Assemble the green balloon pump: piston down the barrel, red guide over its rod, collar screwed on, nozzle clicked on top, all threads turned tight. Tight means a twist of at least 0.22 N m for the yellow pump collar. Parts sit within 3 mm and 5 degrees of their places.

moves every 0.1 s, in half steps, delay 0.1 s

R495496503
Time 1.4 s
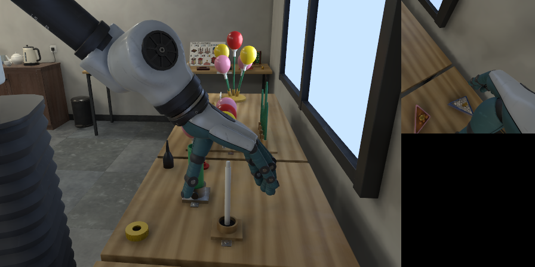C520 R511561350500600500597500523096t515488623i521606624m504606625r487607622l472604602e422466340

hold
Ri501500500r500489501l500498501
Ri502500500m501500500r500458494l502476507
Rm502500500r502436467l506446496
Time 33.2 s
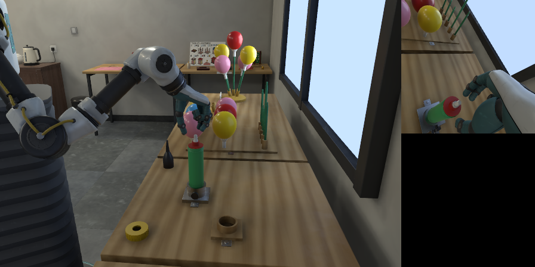C520 R495574455500600500583500555046t515517625i523578625m507578625r490540566l478539560e412565413

R439522432500514500500
R440550436498514501500
R446566442501516502500
R450578449501516502500
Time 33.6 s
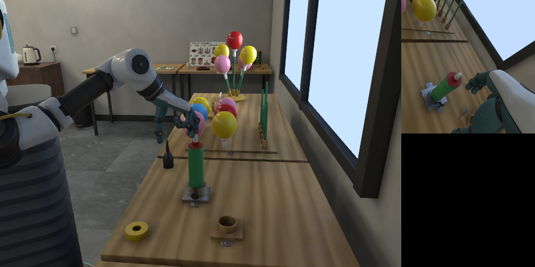C520 R484577441501600500588500547074t515502624i523592625m507591625r490540566l478539560e400553384

R455582453500516500500
R457584453500516500500
R457586453500518500500
R456588452500516500500
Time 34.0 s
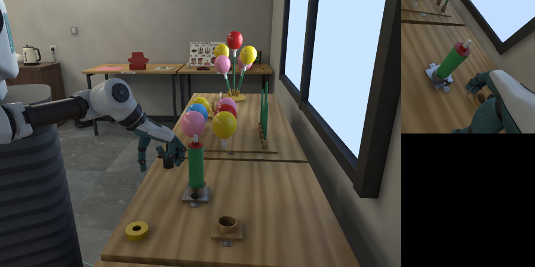C520 R474593431500600500593500537075t515502624i523592625m507591625r490540566l478539560e389540369

R456586452500514500500
R457580449498512501500
R458572451498512501500
R464554461
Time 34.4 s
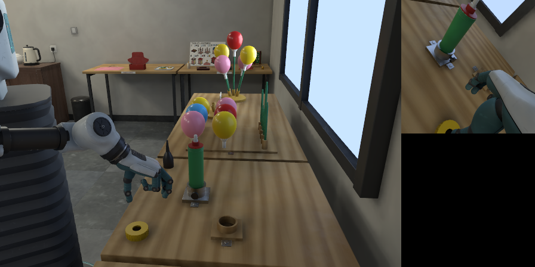C520 R465610420500600500596500527075t515502624i523592625m507591625r490540566l478539560e378542368

R473536472500504500500
R486516485500502500500
hold
R499498503
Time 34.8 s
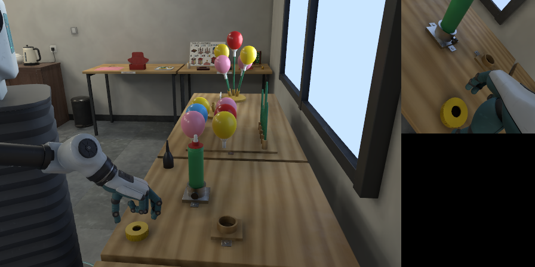C520 R460619414500600500597500523075t515502624i523592625m507591625r490540566l478539560e372542368

hold
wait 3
R503498505
hold
hold
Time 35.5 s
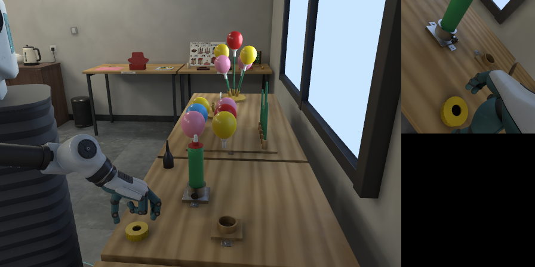C520 R460619414500600500597500523075t515502624i523592625m507591625r490540566l478539560e372542368

R501498502
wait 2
R501508502t500503500i500498500m500499500
R501522502t500509501i500495501m500496500r500500499l500500499
R501534502t500504500i500498500m500498500r500500501
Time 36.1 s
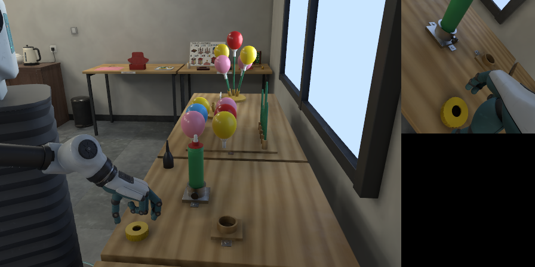C520 R460619414500600500597500523074t515502624i523591625m507591625r490540566l478539560e372543369

R501540502t500508500i500495500m500495500r500500498l501500498
R501534502t500507500i500491500m500490500r500500501l501500501
R499524503t500510500i500488500m500488500
R499512503t500510500i500488500m500488500l500500501
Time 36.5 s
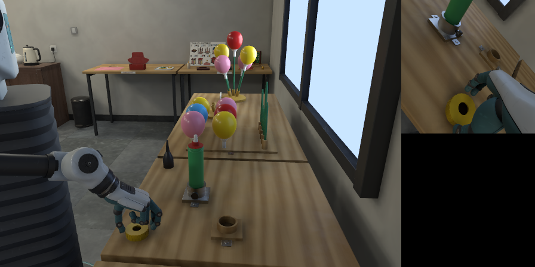C520 R460627414500600500597500523059t515511625i523585625m507585625r490540565l479539558e368552375

Rt500501500i500500499m499500500
Rt501508499i500499499m500499499r500500498l500500498
R500502500t501516497i499496499m500496498r500500497l500500497
Rt501517497i499493499m500493498
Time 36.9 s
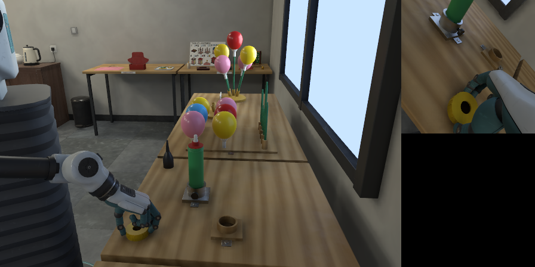C520 R460628414500600500597500524053t515512625i524581625m506580625r490540566l479539559e367554377

Rt501517497i499490499m500490498r500500497l501500497
Ri499489500r500500497
Rt501517498l501501498
Rm500491499r500500497l500500498
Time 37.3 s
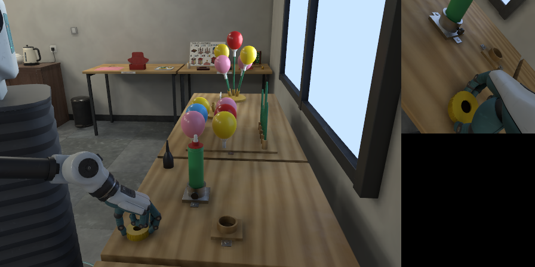C520 R460628414500600500597500523051t515514624i524580625m506580625r490540561l479539555e367554377

hold
Ri499491499r500501497l500500498
R500490504
R503472505
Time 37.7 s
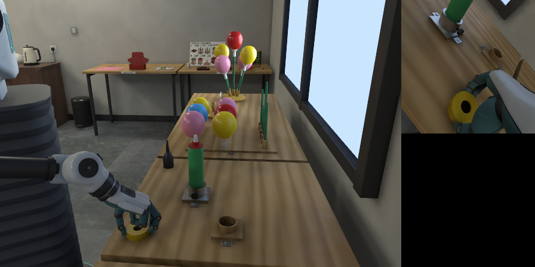C520 R460628414500600500597500523051t515514624i524580626m506579625r491540558l479540553e367554377

R511446514r499501498l500501499
R519422523500498500500
R526406535
R531400539498496501500r500502499l500501499
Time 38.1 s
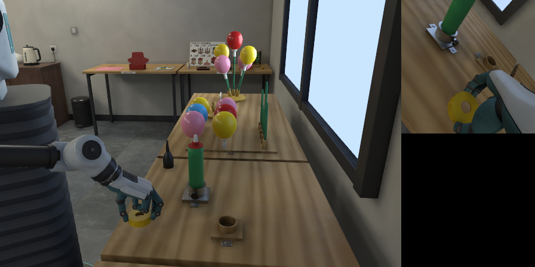C520 R462617417500600500597500524051t515514624i524580626m506579625r490541557l478541552e371548372

R536400544
R538402547500496500500
R540404550500496500500
R542404554500496500500
